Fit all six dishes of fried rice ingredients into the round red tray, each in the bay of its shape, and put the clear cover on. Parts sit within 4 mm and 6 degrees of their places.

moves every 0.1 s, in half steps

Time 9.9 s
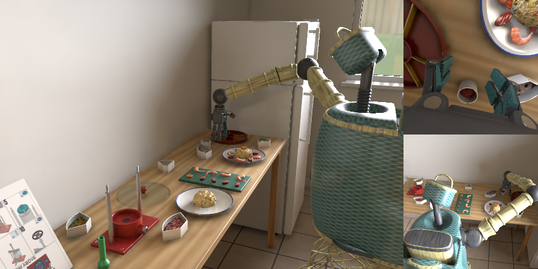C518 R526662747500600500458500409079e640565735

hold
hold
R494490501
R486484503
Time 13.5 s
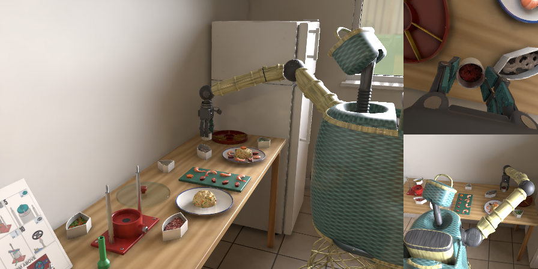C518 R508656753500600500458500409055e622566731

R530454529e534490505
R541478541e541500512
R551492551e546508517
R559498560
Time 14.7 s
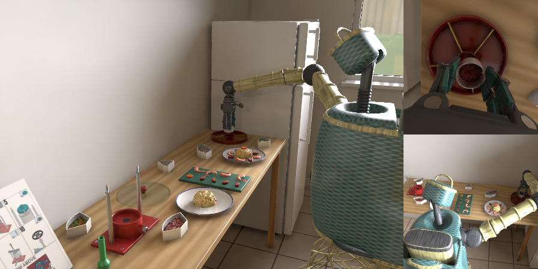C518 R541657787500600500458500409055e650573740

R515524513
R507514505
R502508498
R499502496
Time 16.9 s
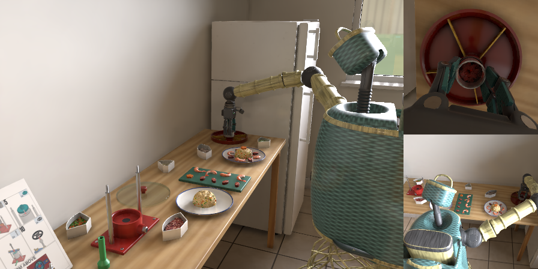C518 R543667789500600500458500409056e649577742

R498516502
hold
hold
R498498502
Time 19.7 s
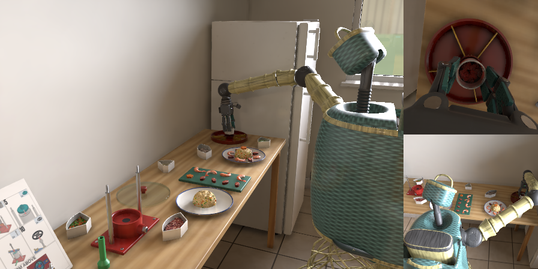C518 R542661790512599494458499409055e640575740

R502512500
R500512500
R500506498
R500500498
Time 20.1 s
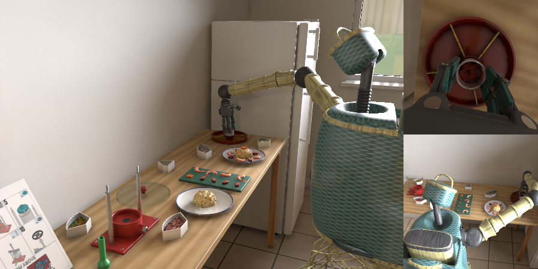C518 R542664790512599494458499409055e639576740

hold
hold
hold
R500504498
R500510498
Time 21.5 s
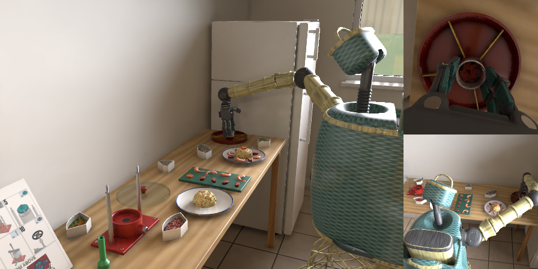C518 R542668790512599494458499409055e639577740

hold
hold
R500490498
R500474498
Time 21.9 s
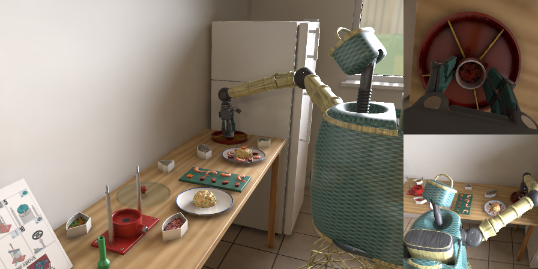C518 R542668790511599494458499409069e639577740

R503458495500498500500
R509444492500492500500e520484498
R517450484500480500460
R528472476500466502460
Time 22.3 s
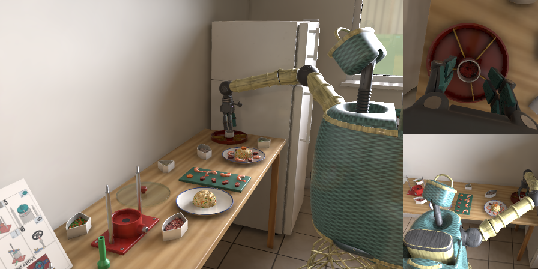C518 R544658788511599495465499406068e644574740

R540490467501452504460
R552496457501440504470e588510511
R561498449501428504500e602522512
R568498443499418506500e612534510
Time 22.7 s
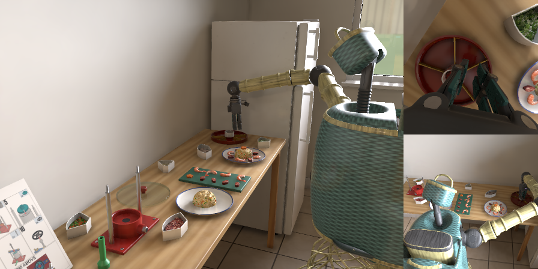C518 R555656779509600501510500400021e663575742

R572498441497412507500e616548507
R571500439495410505500e613564506
R568502441495414503500e603574504
R565502446495422503500
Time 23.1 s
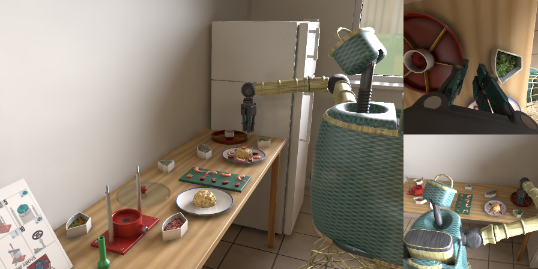C518 R571656766502600503570501428021e688589743

R556502454496434501500
R545502462496448501500
R533508473496462499500
R523514483498476498500
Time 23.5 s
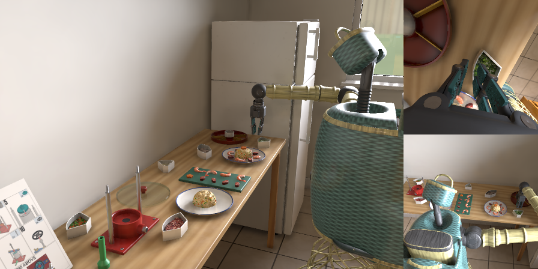C518 R581657758499600501593501463021e701604742

R512514489498488498500
R505510495498496498500
R500504498
R498500500500500500500
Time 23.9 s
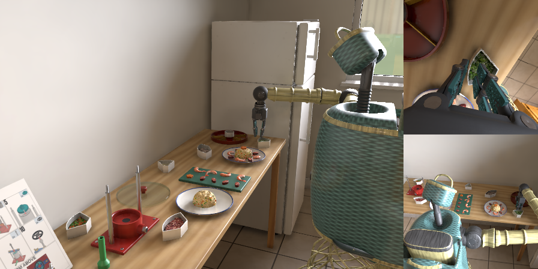C518 R583660757500600500595500468021e702607742

hold
R500498498
hold
hold
R498508500
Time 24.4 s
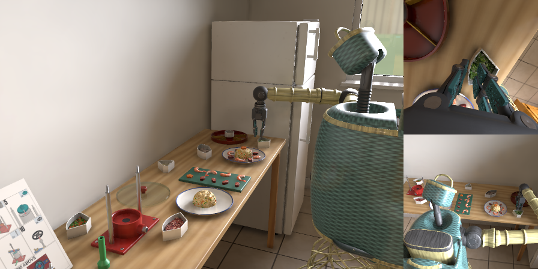C518 R583660757500600500595500468021e702607742

R498520502500502500500
R500528502
R502530502
R500524500
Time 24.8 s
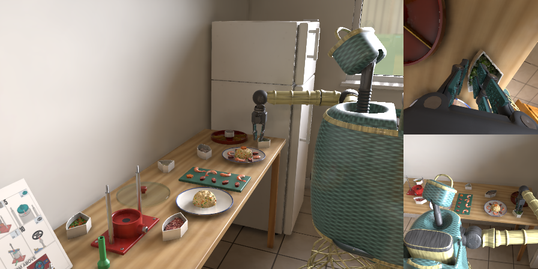C518 R583665758500600500595500468021e702607742

R500514498500500500478
R500504498
R500500498
hold
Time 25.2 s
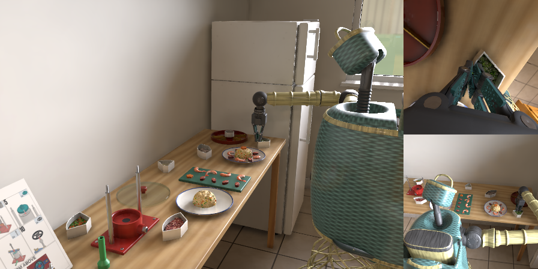C518 R583667758500600500595500468005e702608742

R500496498
R500482498
R500464500502502500500
R500438500500508500500
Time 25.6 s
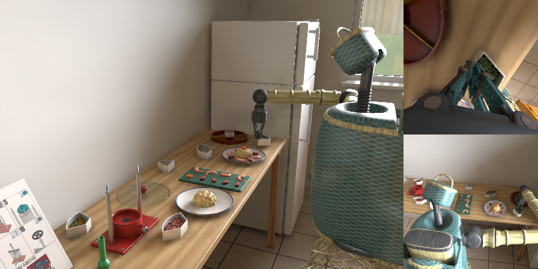C518 R583662758500600500594500466005e702607742

R498422500500518500500e494492501
R495432503500536500500
R493456507500554498500
R490476512500572498500
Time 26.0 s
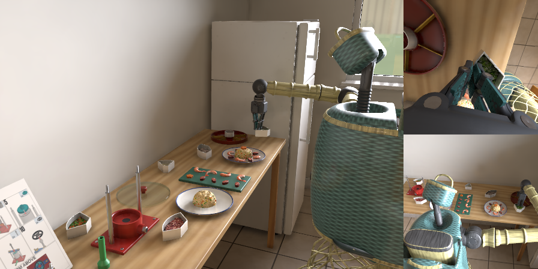C518 R581650759500600500578500437005e701604742

R491492516500584500500
R488500521500590500500
R487500525500590500500
R483498528502590500500
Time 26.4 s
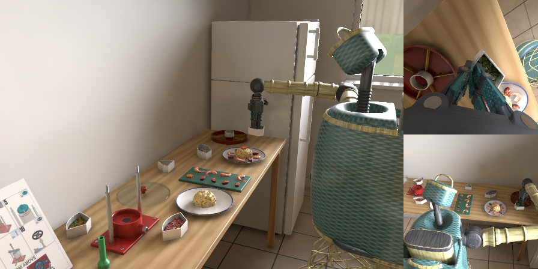C518 R579650765500600500521499402005e698599742

R479496529502590500500
R478496531500590502500e474478503
R478496533500590502500
R478498533500590500500
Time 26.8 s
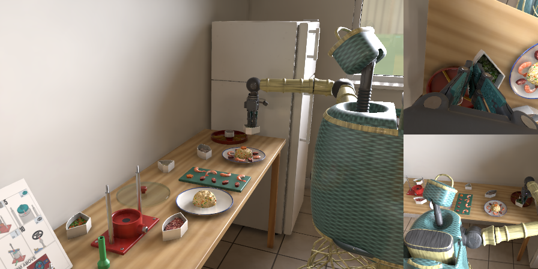C518 R574650773500600500453499412005e692593743

R480496531502590500500
R481498528502590500500
R485496526500592502500e478486500
R488496523500592502500e484488499
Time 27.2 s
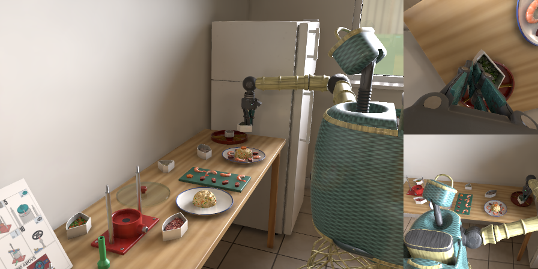C518 R570650779500600500407500463005e685586743

R489498518500588502500e484488499
R491498514500578500500e485486499
R494502511500566500500e488492500
R495508507500548500500
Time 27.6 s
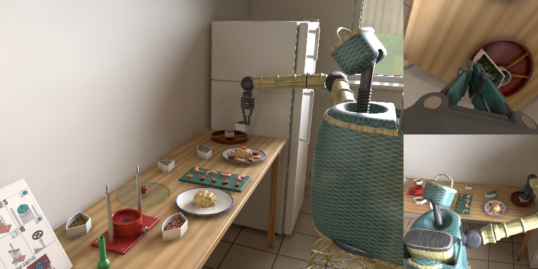C518 R568650782500600499402500518005e682584743

R496512503502528502500
R498510500502512502500
R500506498
R499502496500500500500
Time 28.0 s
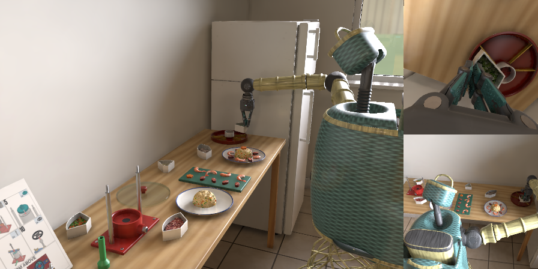C518 R568653783500600500404500527005e681584743

R499498496
hold
hold
hold
hold
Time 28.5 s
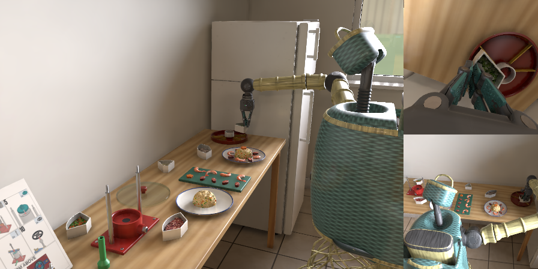C518 R568653783500600500404500527005e681584743

R500510498
R498524498
R498536498
R500542498
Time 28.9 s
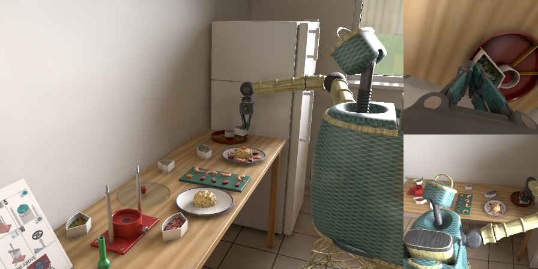C518 R567659782500600500404500527005e681584743

R500538498
R500528500
R500516498
R499508496
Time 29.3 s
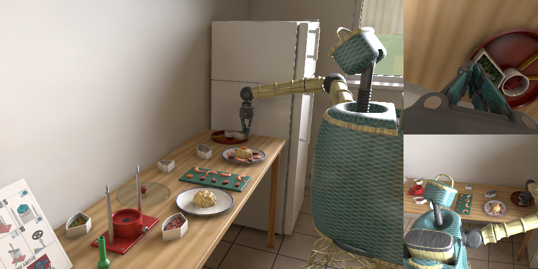C518 R567665783500600500404500527005e680586744

hold
hold
R499500496500502500515
hold
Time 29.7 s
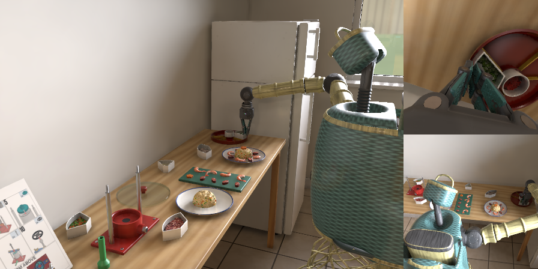C518 R567666783500600500404500527010e680586743

hold
R500498500
R500490500e504508501
R502476500
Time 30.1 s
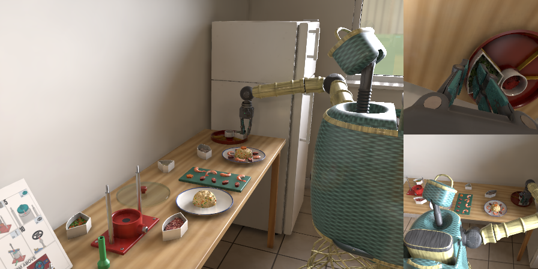C518 R567665782500600500404500527021e680586744

R501464496
R496456489
R491464475
R484482460
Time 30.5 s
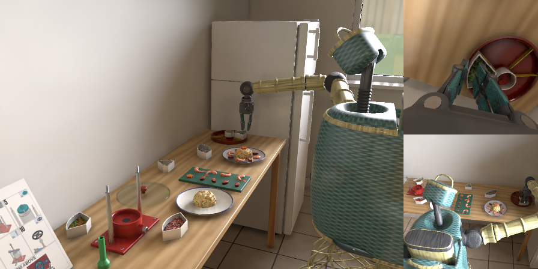C518 R566656779500600500404500528021e681584743

R478494443
R472498430e487490498
R467498415500502500500e484488499
R462498402e477480497
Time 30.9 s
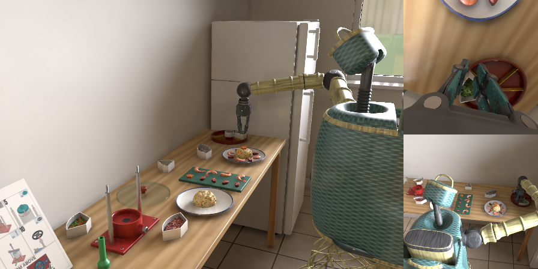C518 R559656762500600500404500528021e678581742

R457498386e466470495
R452500373500502500500e456466493
R446498364e443456489
R443498357498502500500e429452484
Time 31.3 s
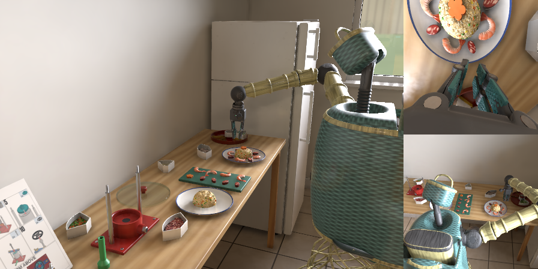C518 R548656734501600501404500529021e668572740

R443498350498502500500e420448479
R441498349e409448473
R441498349498502502500e404448468
R441500349e398450461
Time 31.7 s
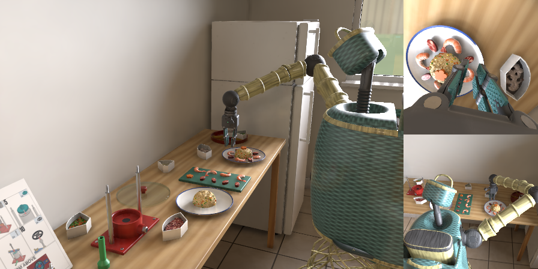C518 R536656701500600501405500531021e648560734

R441498349498502502500e393452454
R439498349e387456447
R441498349498502500500e386460439
R441498349e386466431
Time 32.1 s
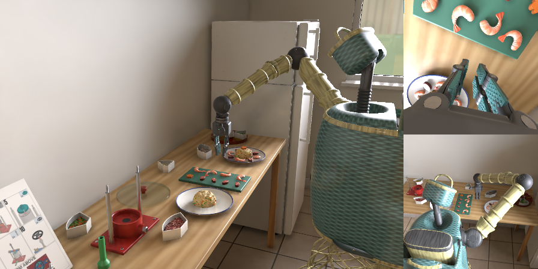C518 R523656668501600501405500532021e622550722

R439500349498502500500e387470425
R439498351e388474419
R441498349496502503500e393480413
R439498349e396486407
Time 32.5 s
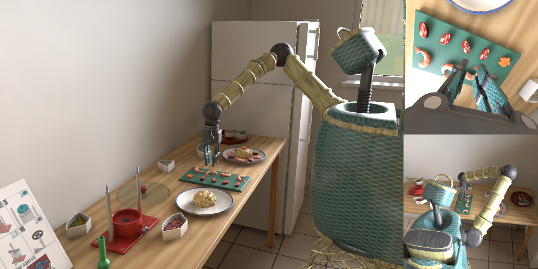C518 R510656635500600501406500534021e597543704

R441500349498502502500e398492400
R439498349e403496395
R439498349498502500500e408502390
R439498349498504500500e414508387
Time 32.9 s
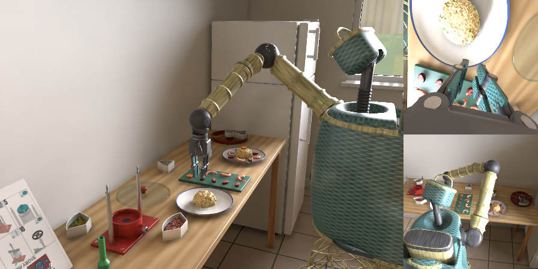C518 R497656602501600501406501535021e575542680

R439500349e422514385
R441500349498502502500e427520382
R442498353e435524382
R443498358498502502500e442528385
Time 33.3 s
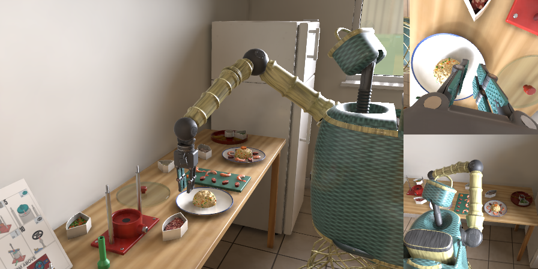C518 R486656573501600501407501537021e559546654

R447500370e450530392
R452498383e460530402
R459498400498502502500e468530415
R464498413e477528425
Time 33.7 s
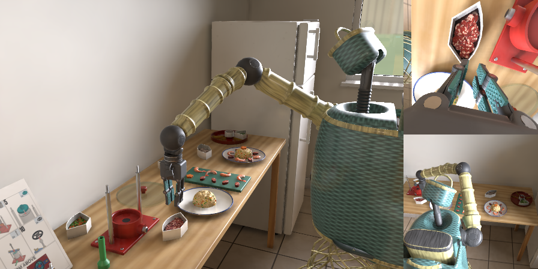C518 R475656545501600500408501538021e549553632

R470498431e481524436
R477502446e486522450
R484506460e489518464
R491512473e491516477
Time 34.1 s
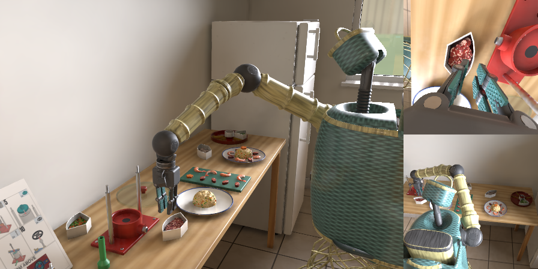C518 R471658534500600500408500538021e546558620

R493514487
R497512496
hold
hold
R500500500
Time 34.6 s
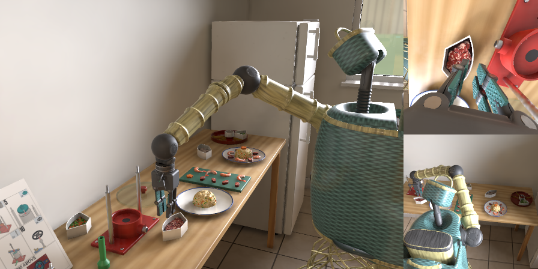C518 R470660533500600500408500538021e545560619

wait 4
R500500502
hold
hold
R500500500
hold
R500502500
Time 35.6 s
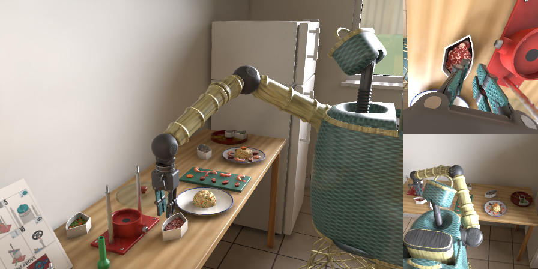C518 R470660533500600500408500538021e545560619

R502510498
R501522496
R501532496
R500534498e491518496
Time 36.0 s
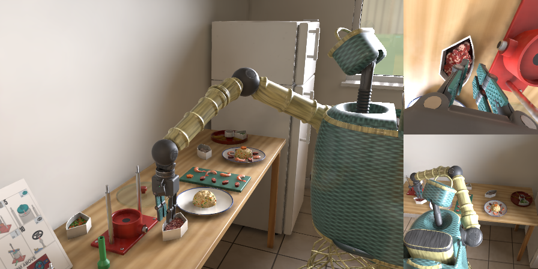C518 R470665532500600500408500538021e544562618

R500526500e492516500
R500516500500502500479e496510499
hold
hold
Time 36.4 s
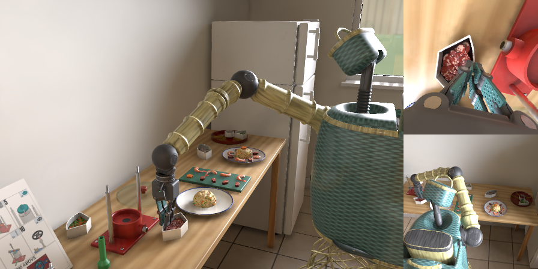C518 R470668532500600500408500539005e543564617

R500500500
R500498500
R500484500
R500464500
